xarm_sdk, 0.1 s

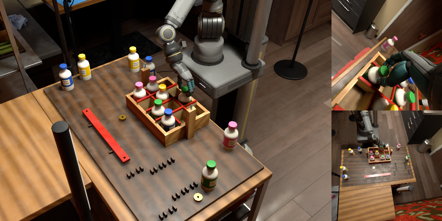R 345 197 137, 0 0 -100, -1 100 0, 37, tips 12 14 105, 20 64 105, 5 64 106. Base. Camera 992 979 977, -43 -59 -68, -81 58 0
arm.set_servo_cartesian([344.6, 197.0, 137.2, -179.8, -0.1, -179.5])
arm.set_gripper_position(390)
arm.move_thumb(12.2, 14.3, 104.6)
arm.move_index(20.0, 63.8, 105.4)
arm.move_middle(5.4, 63.9, 105.8)
base.move(0.0, 0.0, 0.0)

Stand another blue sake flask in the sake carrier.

arm.set_servo_cartesian([344.6, 194.9, 155.8, -179.9, -0.1, -179.5])
arm.set_gripper_position(387)
arm.move_thumb(12.3, 14.4, 104.6)
arm.move_index(20.1, 64.1, 105.3)
arm.move_middle(5.4, 64.5, 105.8)
base.move(0.0, 0.1, 0.0)
